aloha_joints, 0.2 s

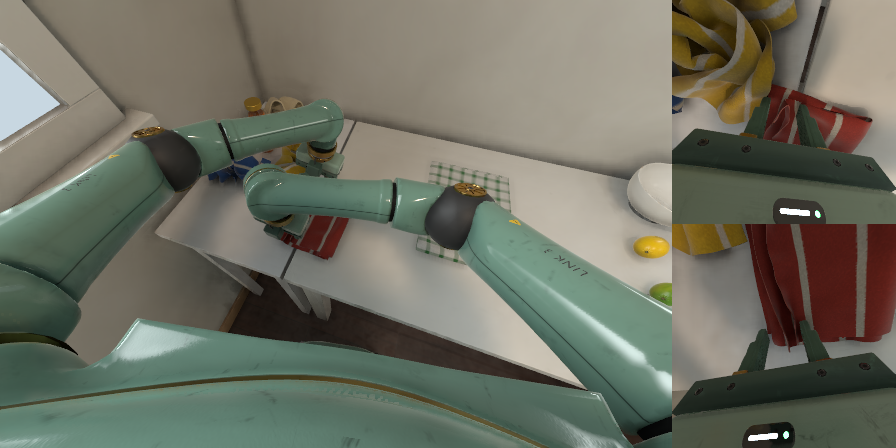R joints 75 -14 -92 76 85 -100 136, 414 167 27, 18 9 -98, -22 -97 -13, 44. L joints 80 16 -84 69 102 -109 75, 571 121 26, 0 15 -99, -23 -96 -14, 38. Torso joints 260. Base. Head 8 60. Camera 165 9 523, 50 7 -87, 14 -99 0
[1.401, 0.280, -1.470, 1.200, 1.773, -1.906, 1.307, 0.34, 1.310, -0.238, -1.607, 1.333, 1.480, -1.747, 2.375, 0.40, 0.260, 0.000, 0.000, 0.000, 0.140, 1.046]

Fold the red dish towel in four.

[1.425, 0.249, -1.523, 1.177, 1.766, -1.977, 1.362, 0.34, 1.284, -0.212, -1.587, 1.363, 1.393, -1.650, 2.332, 0.40, 0.260, 0.000, 0.000, 0.000, 0.140, 1.046]
